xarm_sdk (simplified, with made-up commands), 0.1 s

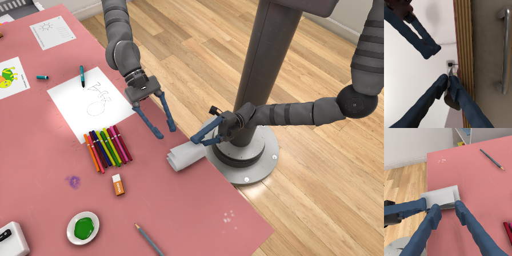R 538 -111 74, 31 76 -57, 93 -38 0, 28. L 496 -30 22, 91 -36 22, 30 18 -94, 1. Camera 842 165 696, -48 -29 -83, -53 85 1
right.set_servo_cartesian([538.2, -111.4, 74.4, 179.9, -54.9, 67.9])
right.set_gripper_position(191)
left.set_servo_cartesian([495.8, -30.5, 21.6, -77.1, 15.8, -108.3])
left.set_gripper_position(9)

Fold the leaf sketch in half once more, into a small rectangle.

right.set_servo_cartesian([543.4, -76.3, 104.0, 180.4, -52.4, 69.0])
right.set_gripper_position(195)
left.set_servo_cartesian([495.8, -30.3, 17.7, -77.5, 15.7, -108.5])
left.set_gripper_position(0)
